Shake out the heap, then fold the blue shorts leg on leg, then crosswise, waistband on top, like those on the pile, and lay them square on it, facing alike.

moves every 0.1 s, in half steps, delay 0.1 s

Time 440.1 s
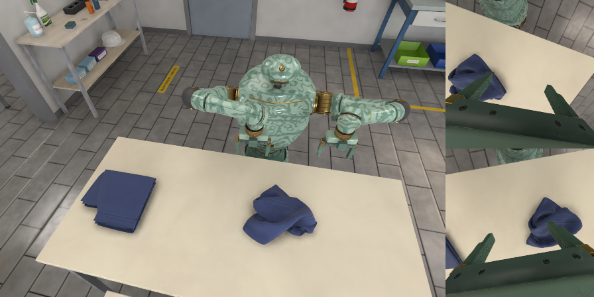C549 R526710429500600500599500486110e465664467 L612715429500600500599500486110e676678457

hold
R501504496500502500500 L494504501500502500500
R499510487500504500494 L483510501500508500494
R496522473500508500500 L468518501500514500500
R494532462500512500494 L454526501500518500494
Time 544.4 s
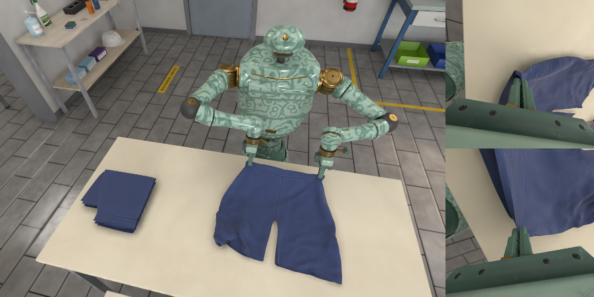C549 R527753448494597476479475406004e462677465 L608753430495597476479476405003e679703466

R510546540514500497500 L511548541514500497500
R508546539514500497500 L510546540512500496500
R507540536511500498500 L510540535512500496500
R506534530509500497500 L508534532511500498500
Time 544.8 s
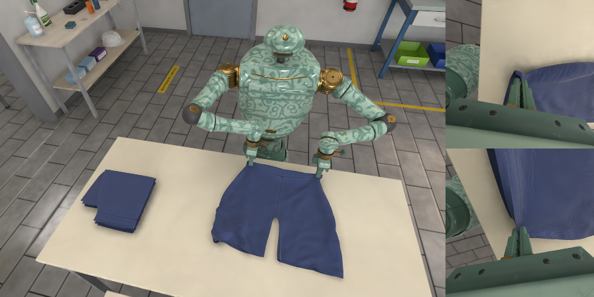C549 R529764456496599486478485404004e463686464 L610764438497599486479485403003e680707468

R505526525508500498500 L506526523508500498500
R502520518506500499500 L505520518
R501510510503500499500
L502502504
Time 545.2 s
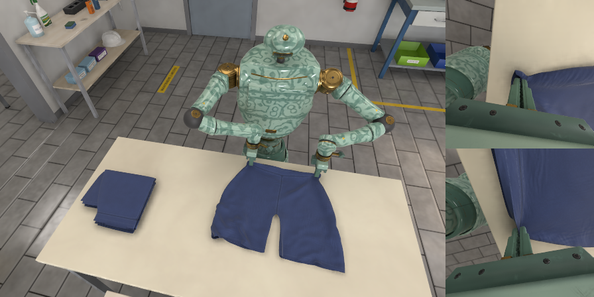C549 R530770461497600491478491403004e464691464 L611770443498600491479491403003e680709470

hold
hold
R499498502503500499536 L500500500503502499537
hold
L502500501501500498500
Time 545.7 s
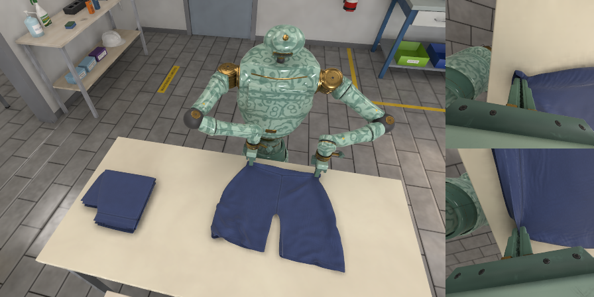C549 R530770462498600492478492403007e464691465 L611770444498600492478492403003e680709470

hold
L499498502
hold
hold
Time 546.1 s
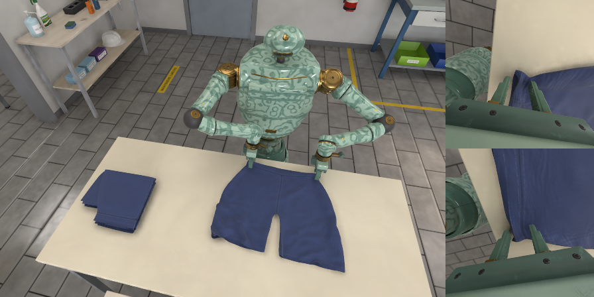C549 R530770462498600493478492403040e463691465 L611770444499600493478493403040e680709470

hold
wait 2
R502486501 L501484503502500501500
R502470504504500498500 L501468503504500501500
R503452507508500498500 L501452506508500498500
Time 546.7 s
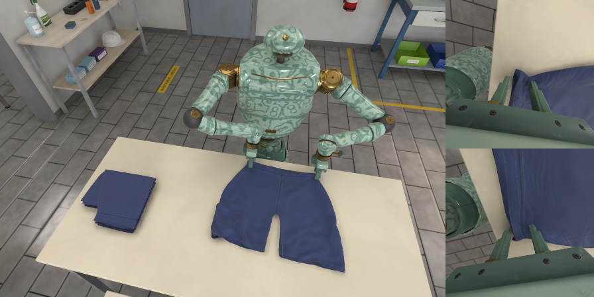C549 R530768462498600493478493403040e463690465 L611768444498600494478493403040e680708470

R499440504511498498506 L500442507511498498503
R493432496508488498500 L502438504508488498500
R488428482506476499508 L503440499503478499504
R476430465502470501500 L502448497500470500500
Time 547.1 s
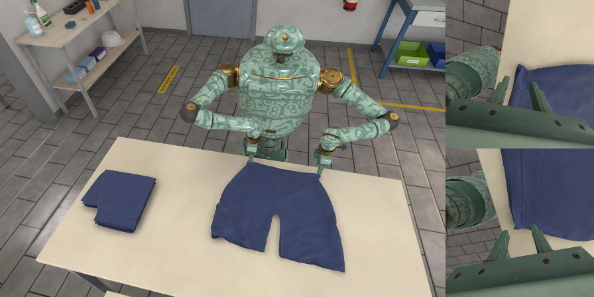C549 R530755462500600499484499401053e461683466 L611756445500600499484499401047e680702467

R465434448500468500507 L503454495500466500503
R460446440500468500500 L504462493502466501500
R460460440499466502504 L503470495502468501500
R465474441498466503500 L502478497500468500500
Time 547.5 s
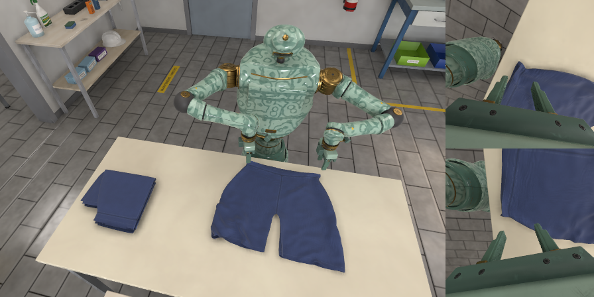C549 R523743451500600500507500400064e456672470 L612747444499600500508500400050e681696466

R468484443497468505504 L501484498500468500500
R470488444494468506500 L502486497500468500500
R470488447494468506504 L502486497500468500503
R470490447494468506500 L501486498500468500500
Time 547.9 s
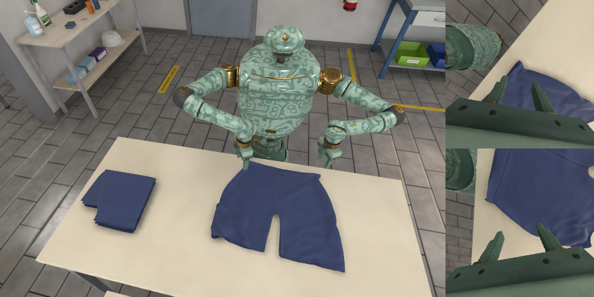C549 R516739438498600497531498405072e455667471 L613744443499600500531500405050e681693465

R472490445493468507504 L501486498500468500500
R471490442493468507500 L501488498500468500500
R471490442494466506504 L501488498500468500500
R473492443494466506500 L501488498500466500500
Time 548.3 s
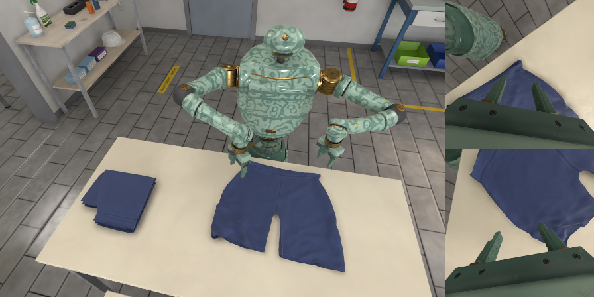C549 R510737426495600492553496415080e456664471 L613741442500600500553500415053e682690465

R473492443494468506504 L500490500500466500503
R475492443494468506500 L500492500500468500500
R475492443494468506504 L501492498500470500500
R475494440494468506500 L501492498500468500500
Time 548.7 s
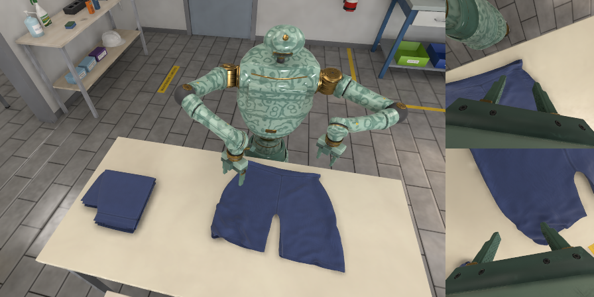C549 R504736414494599486572495431088e457663470 L613739442500600500572500430056e682688464

R475496440494468506504 L501492498500468500500
R477496441492468504500 L502494501500468500500
R477494441494468506504 L502494501500468500503
R478494440494468506500 L500494500500468500500
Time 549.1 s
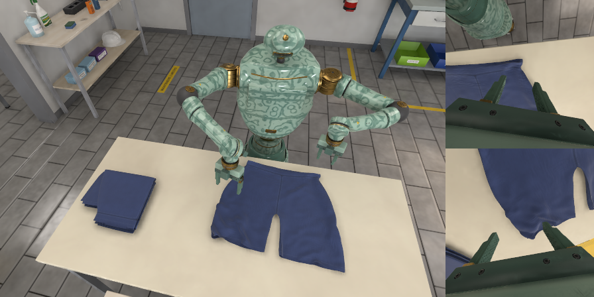C549 R499735401494598481586495450096e460664468 L613738442500600500586500449057e682686464

R479496438494468506500 L500496500500468500500
R482498445492470504500 L500498500500470500500
R483498453494474506504 L500498500500474500500
R490498465495482504500 L500498500500482500500
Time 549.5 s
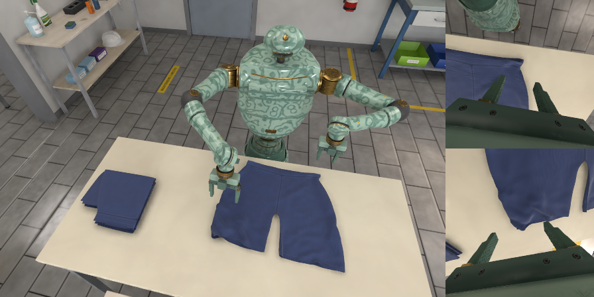C549 R495735389496597476596497471100e464667465 L613738441500600500596500470059e682685464

R492498476496488502500 L502498501500488500500
R496498488
L499500502
R502498501500500500500 L499500502
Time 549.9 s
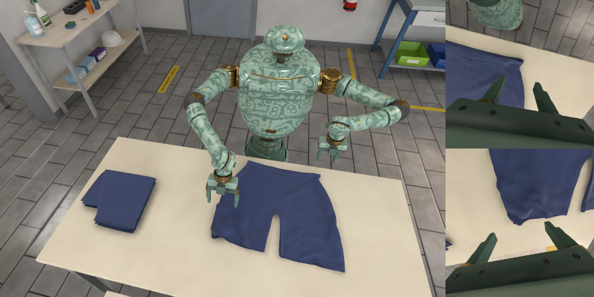C549 R493734384496596474598498478100e467668463 L613737441500600500598500478059e682684464

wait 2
R499500502
hold
R496500502 L497498501 B500500502
R492498504 L496498499 B500500503
R491498506500502500500 L494500498 B500500504
